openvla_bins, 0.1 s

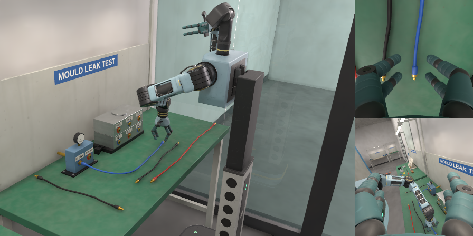R 91 -495 1963, -66 31 -68, -73 -8 68, 112, tips 19 -66 131, 19 66 131, -19 66 131, -19 -66 131. L -93 114 2052, -7 92 38, -97 -15 20, 42, tips 18 29 131, 19 -30 131, -19 -30 131, -19 30 131. Base. Camera 948, 7 -92 -38

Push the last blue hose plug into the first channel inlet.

128 128 128 128 128 128 255 128 128 128 128 128 128 128 128 128 128 128 128 127 135 130 128 130 129 75 128 127 128 128 128 128 128 125 128 128 127 128 128 128 128
